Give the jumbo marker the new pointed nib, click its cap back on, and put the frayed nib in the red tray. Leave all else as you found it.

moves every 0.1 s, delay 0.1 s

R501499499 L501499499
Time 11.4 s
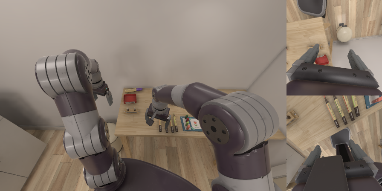C547 R523642329500600500594500466094e544546275 L445630358500600501406499534094e462540300

R501497499 L501497499
R500493499e500493500 L500492499e500493500
R500486498e500486500 L500486498e500486500
R501480498e500481500 L501480498e500481500
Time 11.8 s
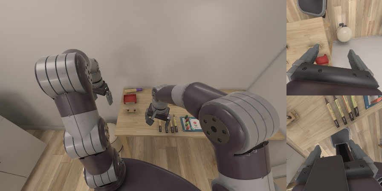C547 R523642329500600500594500466094e544547275 L445630359500600501406499534094e462541299

R501475499e501479499 L501475498e500479499
R501474499e501478499 L501474499e500478499
R500476499e500478499 L501475499e500478499
R500478499e500479500 L500477499e500479500
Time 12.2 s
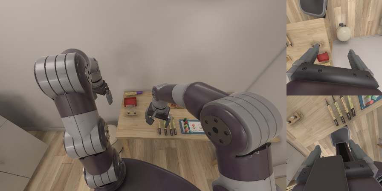C547 R523640329500600500594500466094e544547274 L445628358500600501406500534094e462541299

R500477499e500478500 L500477499e500478500
R501478498e500478500 L501478499e500479500
R501480498e500479500 L501479498e500480500
R501480499e500480501 L501479498e500480500
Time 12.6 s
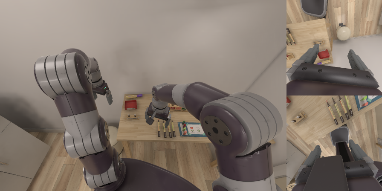C547 R523641329500600500594500466094e544547274 L445628358500600501406500534094e462541299

R501479499e500479500 L501478499e500480500
R501478499e500479500 L501477499e500479500
R500478499e500479500 L500478498e500479500
R500479498e500479500 L500479498e500480500
